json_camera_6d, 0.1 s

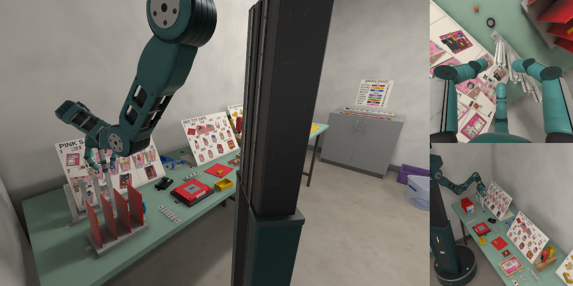R -443 94 783, 0 93 36, -46 31 -83, 43, tips 0 -32 153, 24 14 153, -25 15 153. Base. Camera 559, 1 -94 -35
{"arm": {"position": [-0.443, 0.094, 0.783], "rotation": [0.889, 0.167, -0.427, -0.458, 0.315, -0.831], "gripper": 0.043, "thumb": [0.000, -0.032, 0.153], "index": [0.024, 0.014, 0.153], "middle": [-0.025, 0.015, 0.153]}, "base": [0.000, 0.000, 0.000]}

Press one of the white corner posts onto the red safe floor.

{"arm": {"position": [-0.443, 0.096, 0.784], "rotation": [0.888, 0.169, -0.427, -0.460, 0.313, -0.831], "gripper": 0.037, "thumb": [0.000, -0.029, 0.153], "index": [0.023, 0.014, 0.153], "middle": [-0.023, 0.014, 0.153]}, "base": [0.000, 0.000, 0.000]}
